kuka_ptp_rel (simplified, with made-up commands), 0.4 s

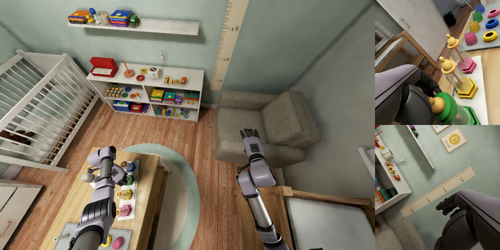R joints -25 12 128 -25 -43 16, 408 -370 1163, 42 -38 -82, 89 2 45, 96, tips 15 -12 123, 26 105 124, 5 106 125, -16 106 122, -40 102 103. L joints 28 15 45 28 -108 -159, 395 387 923, 1 -1 -100, 85 53 1, 49, tips 15 -13 124, 23 -78 126, 5 -76 125, -11 -41 63, -27 -38 57. Torso joints 784. Base. Camera 224 -13 1800, 48 -9 -87, -19 -98 0

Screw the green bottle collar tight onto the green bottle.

L: PTP_REL {A1 -0.05, A2 -0.14, A3 0.12, A4 -0.64, A5 -0.17, A6 -0.54}
L: GRIP(51.0)
L: SET_thumb({thumb_x -0.1, thumb_y 4.8, thumb_z 0.1})
L: SET_index({index_x 0.1, index_y -3.3, index_z 0.3})
L: SET_middle({middle_x 0.0, middle_y -4.0, middle_z 0.0})
